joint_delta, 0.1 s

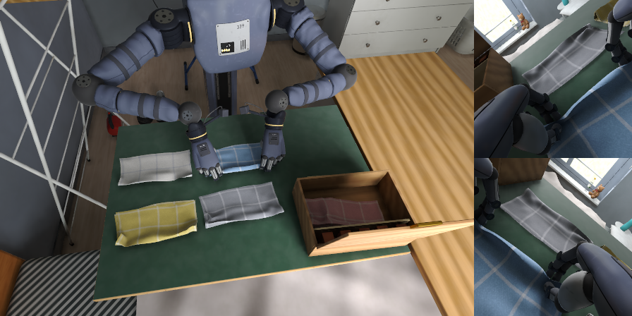R joints 74 60 -90 124 -140 63 -103, 501 -187 13, 2 12 -99, 100 3 3, 5, tips 16 41 121, 23 60 124, 6 61 123, -10 40 61, -21 39 55. L joints 64 24 -77 108 37 -75 67, 522 -21 15, -1 -11 -99, -96 28 -2, 5, tips 16 -41 120, 23 -60 124, 6 -61 123, -10 -40 63, -21 -39 56. Torso joints 577. Base. Camera 998 -274 799, -55 18 -82, 31 95 0

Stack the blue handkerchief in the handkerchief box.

R490509500519462500519495t500505498i500496499m500495499r500500498l500500498 L493508497520471502513495t501494498i500504499m500504499r500500498l500500498 B500500500
